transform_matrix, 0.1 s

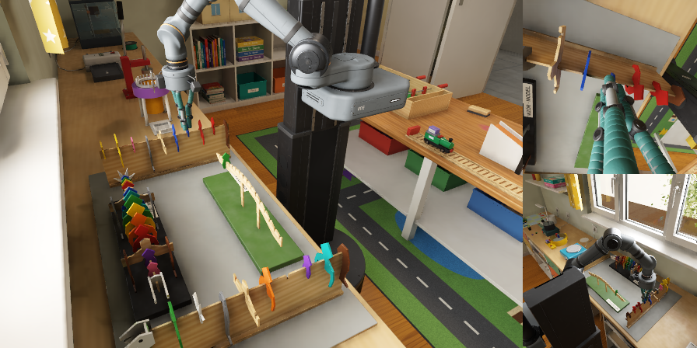R -198 -460 174, 0 0 -100, -87 50 0, 9. Base. Camera 898 -714 710, -74 37 -56, 44 90 0
matrix: -0.501 -0.865 -0.002 -0.198 -0.865 0.501 -0.001 -0.460 0.002 0.001 -1.000 0.174; gripper: 0.009
base: 0.000 0.000 0.000

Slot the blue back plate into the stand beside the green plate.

matrix: -0.471 -0.882 -0.002 -0.194 -0.882 0.471 -0.002 -0.458 0.002 0.001 -1.000 0.199; gripper: 0.000
